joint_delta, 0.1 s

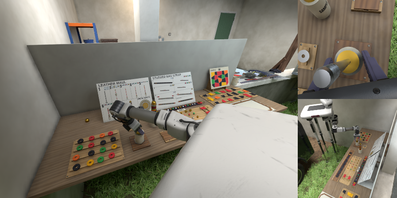R joints 93 100 -94 104 -107 94 111, 597 -428 885, -9 -46 -88, -98 18 0, 55. Torso joints 576. Base. Head -51 30. Camera 227 -70 1393, 55 -67 -50, -77 -63 0

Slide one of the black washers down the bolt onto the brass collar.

R495503504515506510518500 B500500500
